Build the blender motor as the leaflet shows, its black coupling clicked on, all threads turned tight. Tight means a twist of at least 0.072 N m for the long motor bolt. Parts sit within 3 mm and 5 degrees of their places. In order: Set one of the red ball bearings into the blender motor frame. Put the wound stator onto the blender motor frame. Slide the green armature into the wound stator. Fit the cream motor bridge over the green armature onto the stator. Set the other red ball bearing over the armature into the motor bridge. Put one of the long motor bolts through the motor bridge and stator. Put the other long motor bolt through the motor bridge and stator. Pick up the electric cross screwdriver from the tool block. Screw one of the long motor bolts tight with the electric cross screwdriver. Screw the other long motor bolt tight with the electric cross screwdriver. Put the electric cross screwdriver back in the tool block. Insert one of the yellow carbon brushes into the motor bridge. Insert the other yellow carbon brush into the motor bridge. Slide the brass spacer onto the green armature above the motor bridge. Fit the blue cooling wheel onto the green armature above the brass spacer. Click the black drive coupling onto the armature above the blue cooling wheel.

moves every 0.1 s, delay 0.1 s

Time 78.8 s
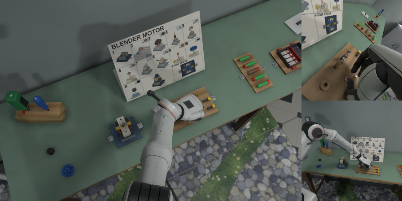C567 R542778350500600499583500556010t524544655i525589656m509562606r486557594l470555585e502646250

R500505499
R500501499
hold
hold
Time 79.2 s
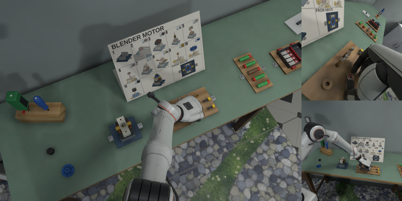C567 R542781350500600499583500556010t524544655i525589656m509562606r486557594l470555585e503648251

Rt500505500i500495500
hold
hold
Rt500503500i501495500
Rt500500499i500498499m500500499r500500499l501500499
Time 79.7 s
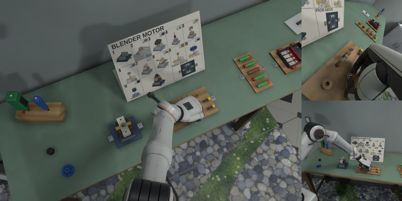C567 R542781350500600499583500556004t524548655i525586657m509561605r486557594l470555585e503648251

Rt501502498i501496498m500500496r500500496l501501497
Rt501504497i501495497m500499495l501501496
Rm500500495r500500496l501501496
Rt500507497i501494497m500500495r500500496l501501496
Rm500500495r500500496
